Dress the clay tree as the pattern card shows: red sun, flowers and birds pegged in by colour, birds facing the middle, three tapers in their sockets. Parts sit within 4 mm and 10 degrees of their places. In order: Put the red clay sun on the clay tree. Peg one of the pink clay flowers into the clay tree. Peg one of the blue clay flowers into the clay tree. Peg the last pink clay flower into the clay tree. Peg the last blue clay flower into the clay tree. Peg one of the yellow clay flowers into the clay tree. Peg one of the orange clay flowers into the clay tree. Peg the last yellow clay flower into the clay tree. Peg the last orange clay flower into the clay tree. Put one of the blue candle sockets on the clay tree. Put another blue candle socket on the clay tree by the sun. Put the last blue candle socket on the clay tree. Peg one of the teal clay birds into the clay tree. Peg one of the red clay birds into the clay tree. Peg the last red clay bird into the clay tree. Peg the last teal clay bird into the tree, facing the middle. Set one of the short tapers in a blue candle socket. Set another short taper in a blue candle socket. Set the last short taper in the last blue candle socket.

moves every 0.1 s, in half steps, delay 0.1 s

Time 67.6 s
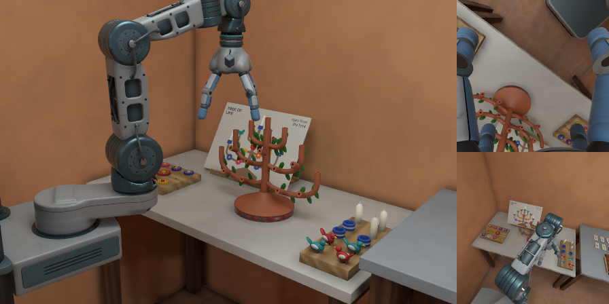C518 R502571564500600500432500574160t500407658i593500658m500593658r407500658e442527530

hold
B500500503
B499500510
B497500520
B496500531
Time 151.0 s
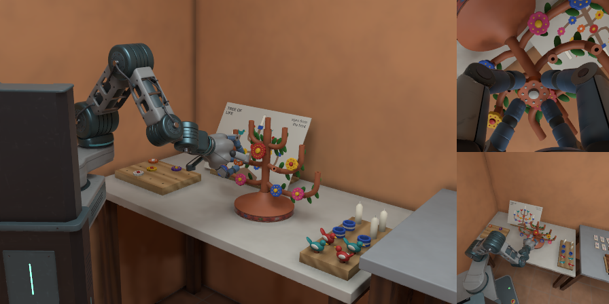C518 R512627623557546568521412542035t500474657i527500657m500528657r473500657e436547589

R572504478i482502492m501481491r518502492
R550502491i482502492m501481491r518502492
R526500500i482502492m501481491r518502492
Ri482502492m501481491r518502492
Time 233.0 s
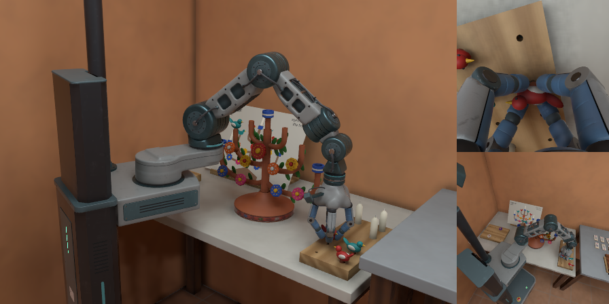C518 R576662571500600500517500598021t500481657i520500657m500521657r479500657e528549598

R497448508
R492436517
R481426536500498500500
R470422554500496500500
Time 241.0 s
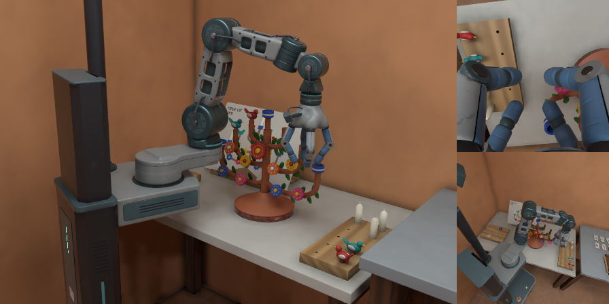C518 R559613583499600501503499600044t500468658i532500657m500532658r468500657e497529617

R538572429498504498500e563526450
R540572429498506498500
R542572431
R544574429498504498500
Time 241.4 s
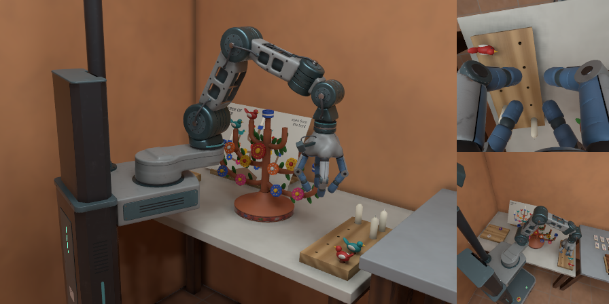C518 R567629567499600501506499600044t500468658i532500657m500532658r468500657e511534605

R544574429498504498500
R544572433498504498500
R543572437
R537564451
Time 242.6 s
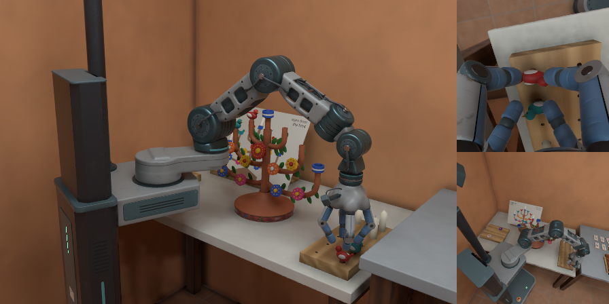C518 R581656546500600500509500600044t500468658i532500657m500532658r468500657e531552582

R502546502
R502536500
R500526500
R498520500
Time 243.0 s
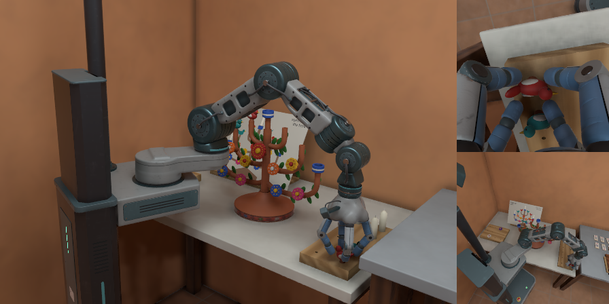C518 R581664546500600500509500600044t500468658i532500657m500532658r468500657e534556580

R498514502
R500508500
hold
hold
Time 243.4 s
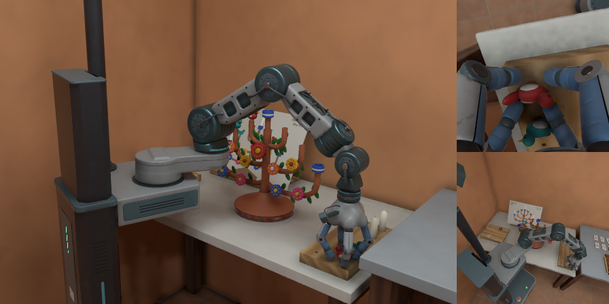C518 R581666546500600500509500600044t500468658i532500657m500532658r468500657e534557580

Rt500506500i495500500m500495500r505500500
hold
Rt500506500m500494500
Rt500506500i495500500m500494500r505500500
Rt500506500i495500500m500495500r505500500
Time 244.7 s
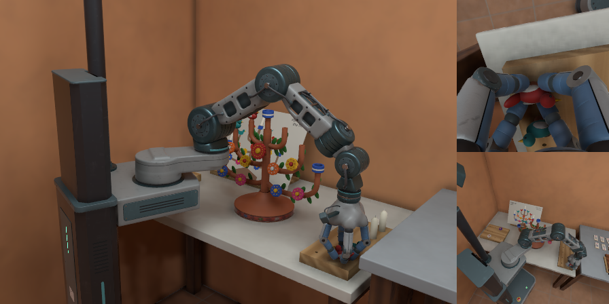C518 R581666546500600500509500600020t500481657i521500657m500521657r478500657e534557580

R500484500
R500472500
R500464500
R500460502
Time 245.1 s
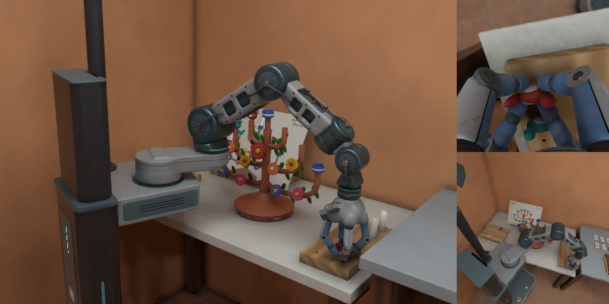C518 R581663546500600500509500600020t500481657i521500657m500520657r478500657e533555580

R499450510
R495440522
R491428539500498502500e472466545
R488420555500496502500
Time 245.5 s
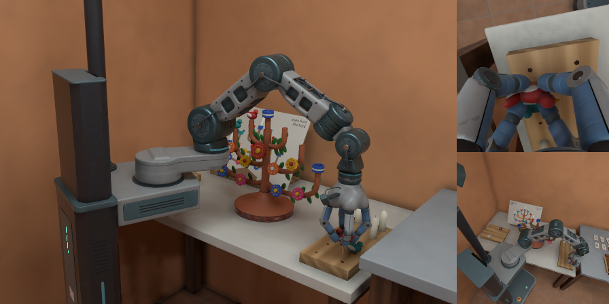C518 R580650549501600500509500600020t500481657i521500657m500520657r479500657e528548587

R485416565500494500500t500512494i483500491m500482490r517500491
R485416567
R482418568502496502500m500482491
R484418570502494502500i484500492
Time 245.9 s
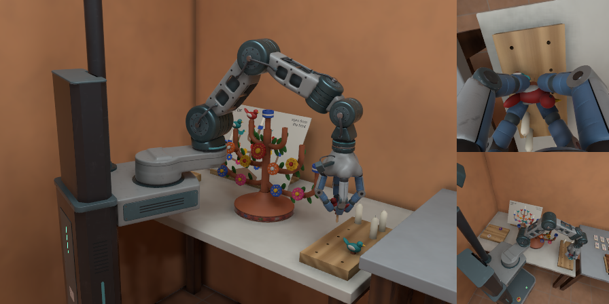C518 R577635561501600499506501600020t500481657i521500657m500520657r479500657e521540596

R484418570500494502500
R482420570500494502500
R482422572502494502500
R482422572502494502500
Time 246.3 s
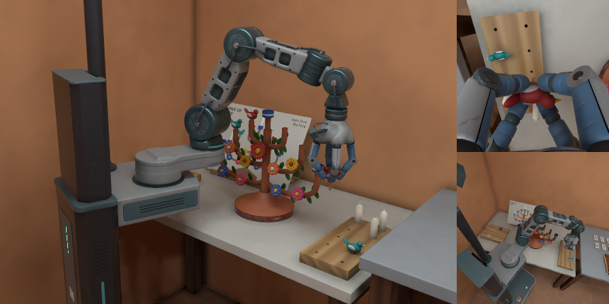C518 R573615578500600499501501600020t500481657i521500657m500520657r479500657e509532610

R482422574502494500500
R481424576502494500500
R479430580502494502500
R478436584500494502500
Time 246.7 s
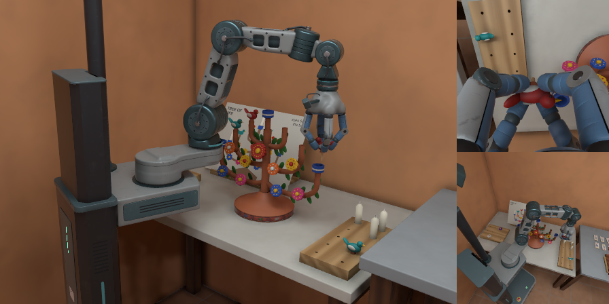C518 R570600592501600500498500600020t500481657i521500657m500520657r479500657e502530617

R477446590500494502500
R475460595502494502500
R475488593
R476512586500498500500e471500536
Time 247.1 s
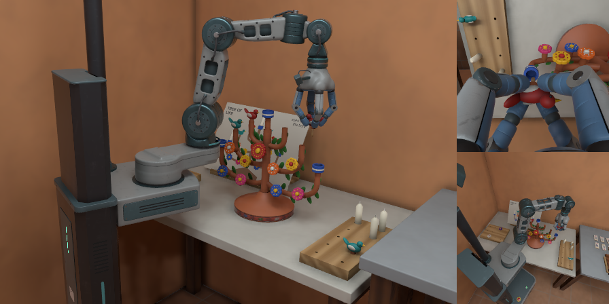C518 R564588613500600500493500600020t500481657i521500657m500520657r479500657e492528626

R483526562500498500500e478500529
R489528537
R496518514
hold
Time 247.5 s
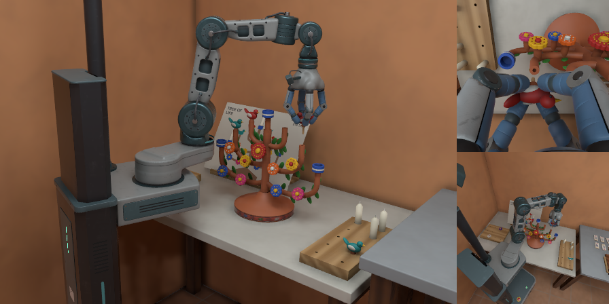C518 R561594625500600500492500600020t500481657i521500657m500520657r479500657e489528630

R500500500
hold
hold
R500500500
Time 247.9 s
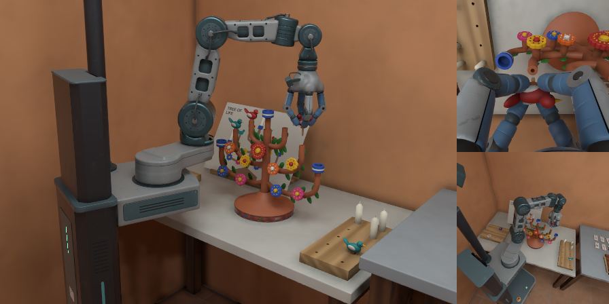C518 R561594625500600500492500600020t500481657i521500657m500520657r479500657e489528630

R500508500500502500500
R502522500500506500500
R502530500500508500500
R500528500500506500500
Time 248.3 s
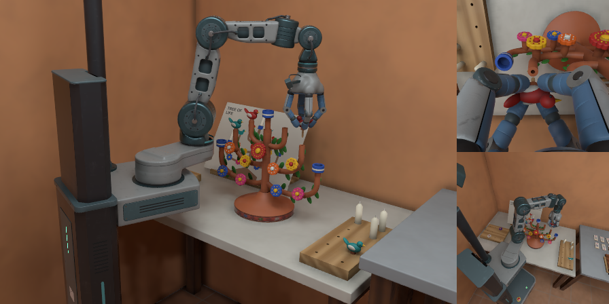C518 R561596625500600500494500600020t500481657i521500657m500520657r479500657e489528630

R500524500
R500520500
R500520500
R500520498
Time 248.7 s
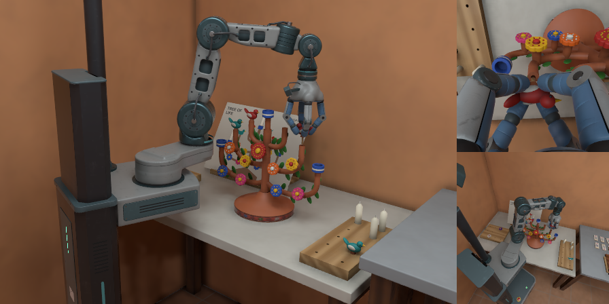C518 R561602625500600500497500600020t500481657i521500657m500520657r479500657e490528631

R500522498
R500522500
R500520500
R500516500
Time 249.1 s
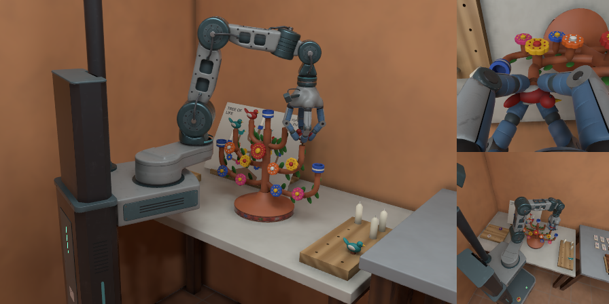C518 R561607625500600500497500600020t500481657i521500657m500520657r479500657e491529631

R500510500
R500504500
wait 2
Rt500506498i491500496m500491496r509500496
Rt500499500i499500500m500499500r500500501
Rt500498500i502500500m500502500r498500500
Rt500496500i504500500m500504500r496500500
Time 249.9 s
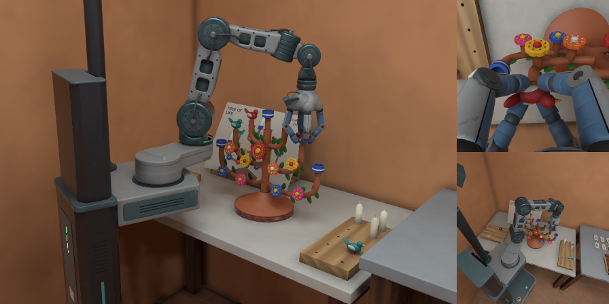C518 R561608625500600500497500600021t500481657i522500657m500521657r478500657e491529631

Rt500496499i504500499m500504499r496500499
Rt500497500i503500500m500503500
Rt500497500i501500500m500502500r499500500
Ri500500501
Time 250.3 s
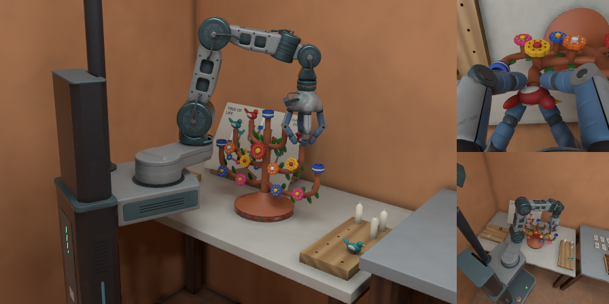C518 R561609625500600500497500600030t500476657i526500657m500525657r474500657e491529631

R500488500t500495501i503500501m500504501r497500501
R500468500t500496500m500504500
R500452500t500494500i506500500m500506500r494500500
R500446498r496500500
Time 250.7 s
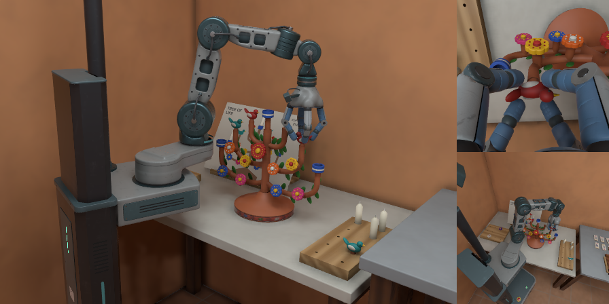C518 R561603625500600500497500600039t500471657i529500658m500529657r471500657e490528630

R506448485500508500500
R515452466500518500500
R523466451500532500500
R528484443502546500500
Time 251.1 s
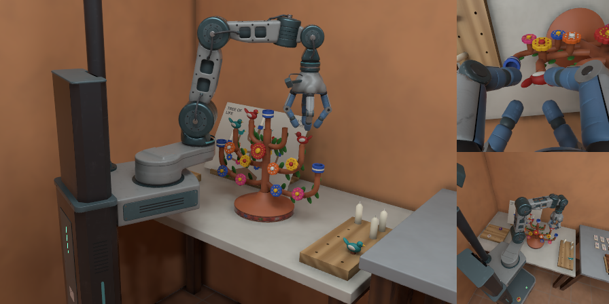C518 R563593620500600500506500600044t500468657i532500657m500532657r469500657e491528629

R528500443502556500500
R526512443500558500500
R524522447500558500500
R523528451500558500500
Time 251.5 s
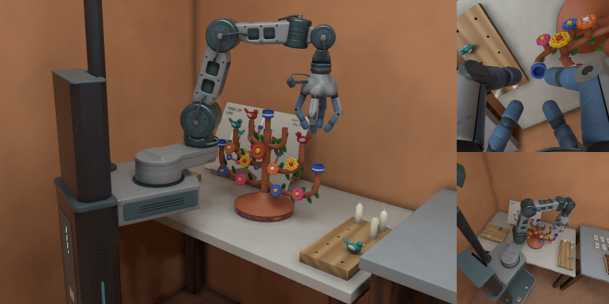C518 R570595607500600500550500586045t500468657i532500657m500532657r468500657e499530623

R523534453500560500500
R520536454500560500500
R520538456498558500500
R520540458498558500500
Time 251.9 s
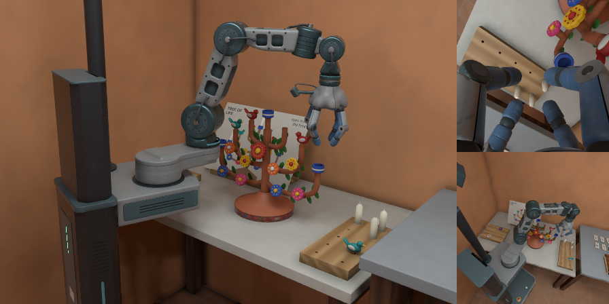C518 R574602597500600500583500556045t500468657i532500657m500532657r468500657e506532618

R520542460500558498500
R519542462500558498500
R518542460500558500500e529522484
R517544462500558500500
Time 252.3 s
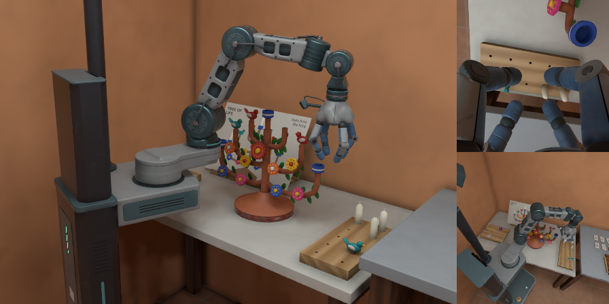C518 R578612588499600500599500515045t500468657i532500657m500532657r468500657e512535614

R517546464498560500500
R517546462498560498500
R517546462500558498500
R515544464500558500500
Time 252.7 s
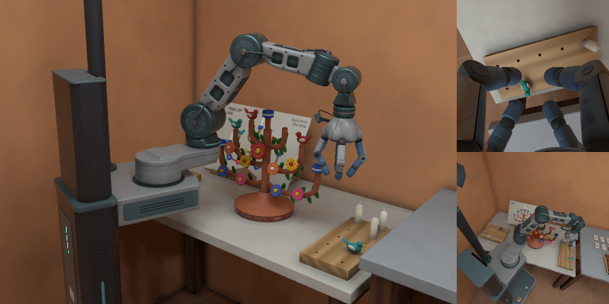C518 R582620581500600500597500476045t500468657i532500657m500532657r468500657e517539611

R515546462500558500500
R517546464500558498500
R515546464500558498500
R515546462498560500500
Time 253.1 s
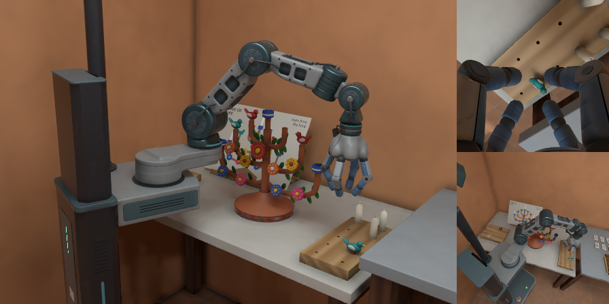C518 R585632572500600500574500433045t500468657i532500657m500532657r468500657e524545603

R515546464498558500500
R517546464500558498500
R515552462500556498500
R518560458500550500500
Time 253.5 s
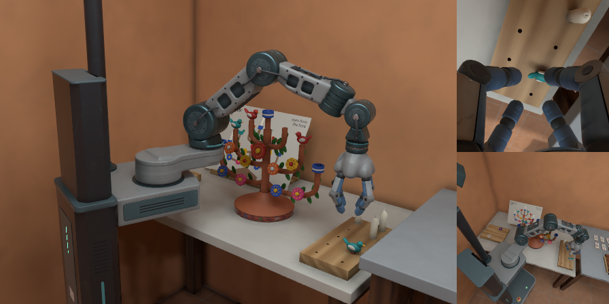C518 R589642564500600500539500408045t500468657i532500657m500532657r468500657e530551596

R515562464500536500500
R510556475498518498500
R504538488498506498500
R500516498
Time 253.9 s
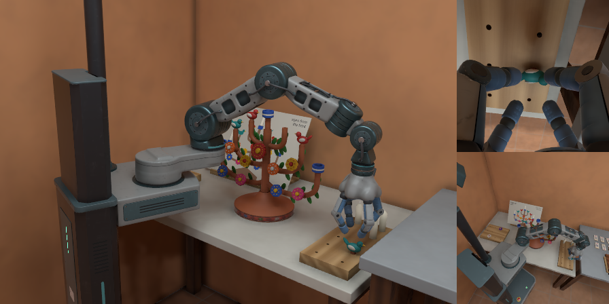C518 R591653558500600500522500402045t500468657i532500657m500532657r468500657e534557592

hold
hold
R500500500
hold
R500512500500502500500
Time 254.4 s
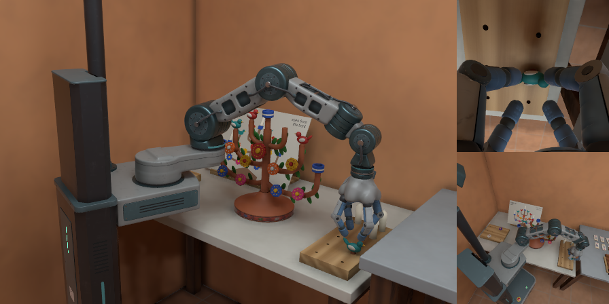C518 R591654558500600500522500402045t500468657i532500657m500532657r468500657e535558591

R498532500500506500500
R498544500500506500500
R500540498500504500500
R500530500
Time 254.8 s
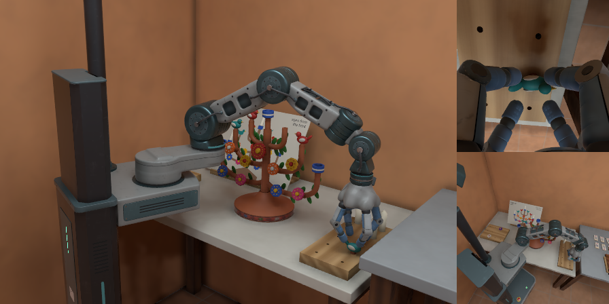C518 R591660558500600500519500402045t500468657i532500657m500532657r468500657e536561590

R500522500500502500500
R500516502
R500512500e500510502
Rt500505500i495500500m500495500r505500500e497508504
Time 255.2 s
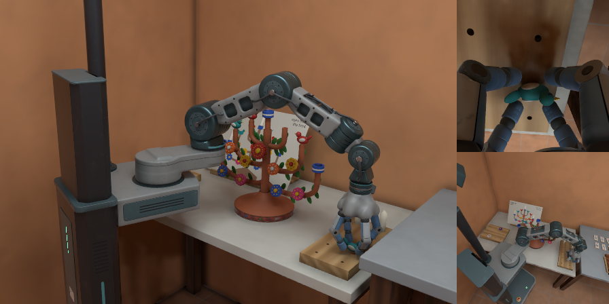C518 R591666558500600500517500402045t500468657i532500657m500532657r468500657e538564590

hold
R500500500t500505500
Rt500505500i495500500m500495500r505500500
Rt500505500i495500500m500495500r505500500
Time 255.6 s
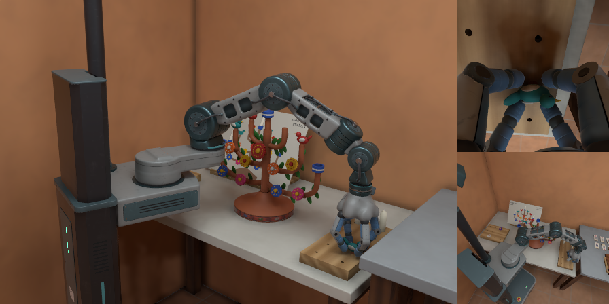C518 R591666558500600500517500402036t500473657i528500657m500527657r473500657e537564590

Rt500505500r505500500
Rt500505500i495500500m500495500r505500500
Rt500505500i495500500m500495500r505500500
Rt500500499i498500500m500499500r501500500
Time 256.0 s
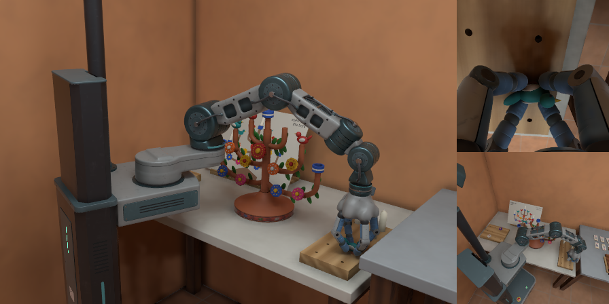C518 R591666558500600500517500402025t500479658i523500658m500523658r478500658e538564590

Rt500504498i494500497m500493497r507500497
Rt500509495i487500493m500487493r514500493
Rt500513494i482500490m500482490r519500490
R500492500i483500491
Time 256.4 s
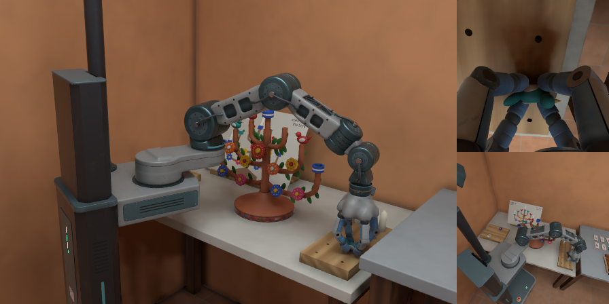C518 R591666558500600500517500402022t500480657i521500657m500521657r479500657e538564590

R500476500t500511495r517500491
R500466500m500484492
R500462500
R499456508500496500500
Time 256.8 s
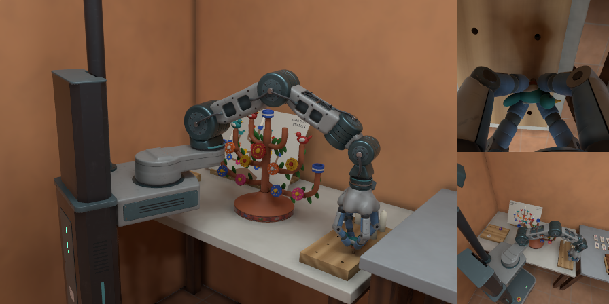C518 R591661558500600500517500402021t500480657i521500657m500520657r480500657e536562590

R497444520500490500500
R491438535500478500500
R487436547500460500500
R485438552500448500500
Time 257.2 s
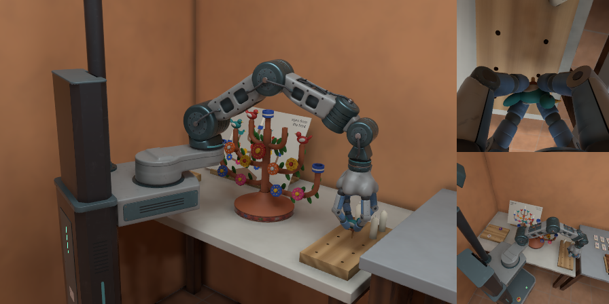C518 R590649563500600500530500404021t500480657i521500657m500520657r480500657e533556595

R483442550500442502500
R481446548502442502500
R481446546502442502500
R482446544500440502500
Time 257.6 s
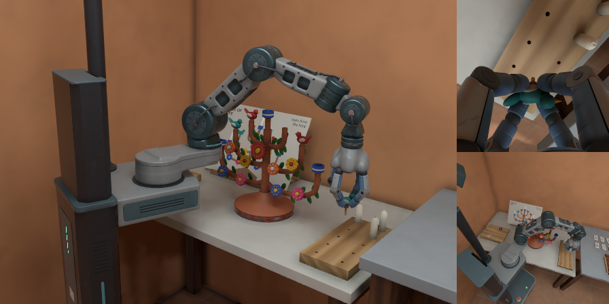C518 R586635575500600500571500429021t500480657i521500657m500520657r480500657e524545605

R480444544500440502500
R480444542500442500500
R478444541500442500500
R478444539500442502500
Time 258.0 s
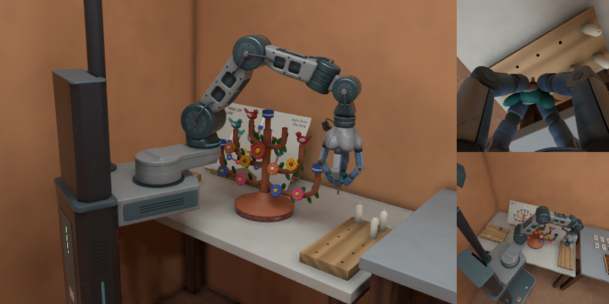C518 R582624583501600500592499462021t500480657i521500657m500520657r480500657e519540610

R478444541502442502500
R476444539502442502500
R474442539500442502500
R474442539500442502500e466486528
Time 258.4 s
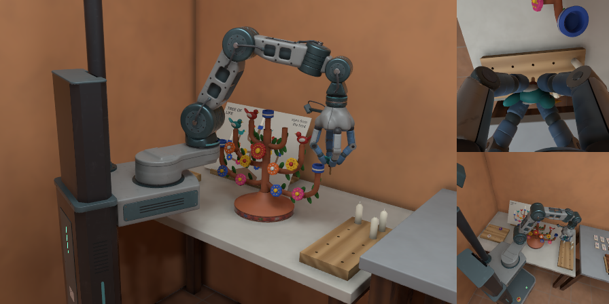C518 R577612592500600500600500505021t500480657i521500657m500520657r480500657e511535615

R474444539500442500500e468488526
R474446539500440500500
R474446539500440502500
R472446539500442502500
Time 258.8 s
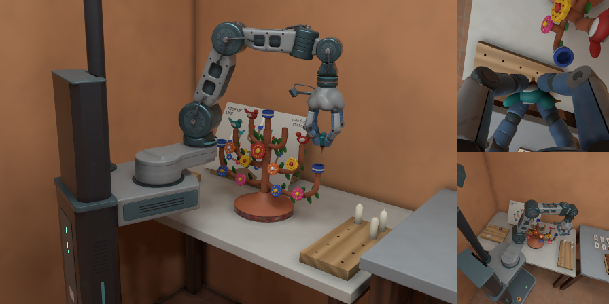C518 R571599602500600500585500552021t500480657i521500657m500520657r480500657e501531622

R472446541500442500500
R470448542500442500500
R470450544500442502500
R468452544500442502500
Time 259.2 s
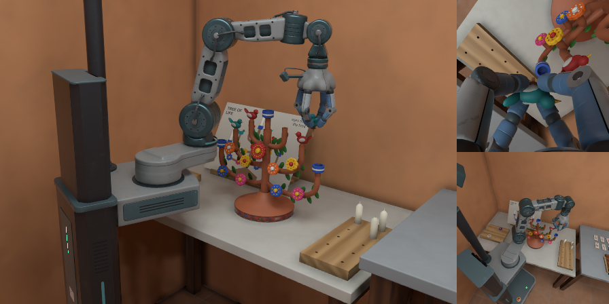C518 R564587611501600500555500584021t500480657i521500657m500520657r480500657e494529626

R465456546500442502500
R463460549500442502500
R462468555500442500500
R459482563502448500500
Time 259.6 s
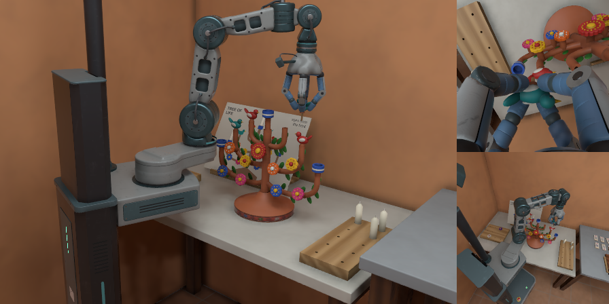C518 R557579622501600500514500599021t500480657i521500657m500520657r480500657e486527629

R456500573500458502500
R461516565500472502500e460500525
R474528545
R487526524500496500500
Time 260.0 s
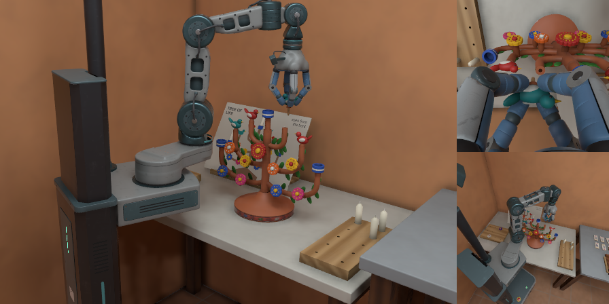C518 R548581635500600500492500600021t500480657i521500657m500520657r480500657e478527633

R497512508
hold
hold
hold
R502514500500502500500
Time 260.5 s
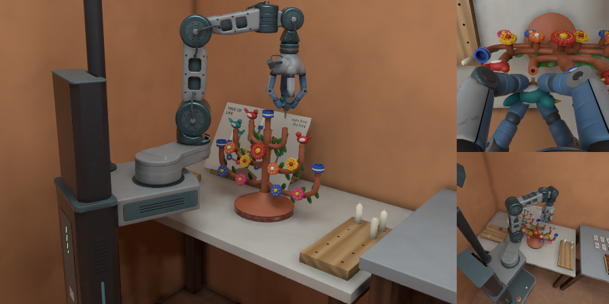C518 R548583636500600500491500600021t500480657i521500657m500520657r480500657e477527633

R502528502
R500530502
R500526500t500510495i483499491r517499491
R500522500i483499491r517499491
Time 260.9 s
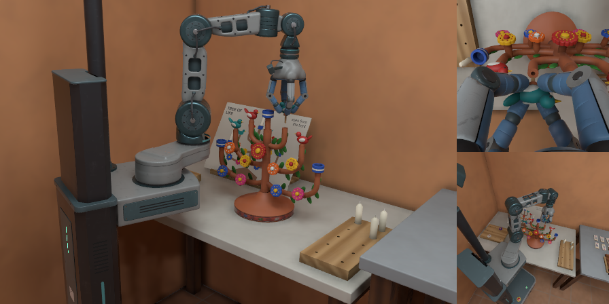C518 R548588636500600500492500600021t500480657i521500657m500520657r480500657e476527634

R500520500i483499491r517499491
R500520500i483499491r517499491
R500520500i483499491r517499491
R500522500i483499491r517499491
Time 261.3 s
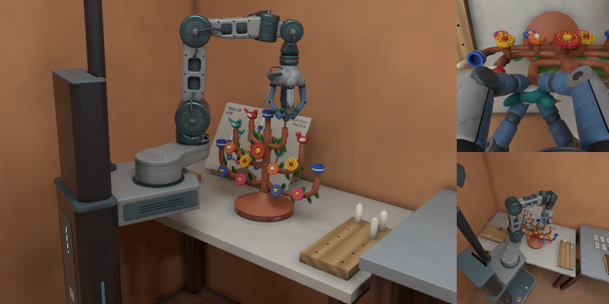C518 R548593636500600500492500600021t500480656i521500657m500520657r480500657e476527634

R500522498i483499491r517499491
R500518498i483499491r517499491
R500512500i483498491r517498491
R500506500i483498491r517498491
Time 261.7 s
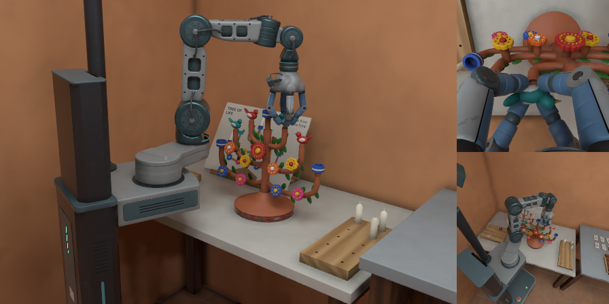C518 R548597636500600500492500600021t500480656i521500657m500520657r480500657e476527634

Ri483498491r517498491
Ri483498491r517498491
Ri483498491r517498491
Rt500508497i487499494m500488495r513499494
Rt500503499i496500498m500496498r504500498
Rt500499500i501500500m500501500r499500500
Rt500497500i503500500m500503500r497500500
Rt500497500i503500500m500503500r497500500
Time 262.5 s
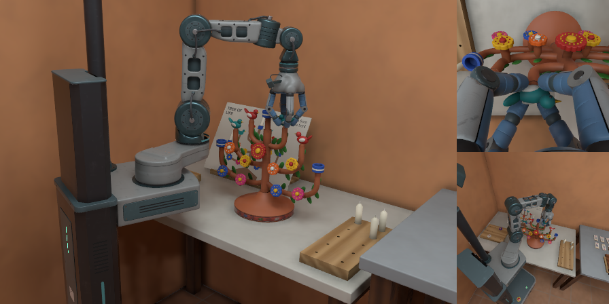C518 R548597636500600500492500600024t500479657i522500657m500522657r479500657e476527634

hold
Rt500498500i501500500r498500500
Rt500498500i501500500m500502500r498500500
R500498500t500495500i504500500m500504500r495500500
R500480500i504500501m500504501
R500460500
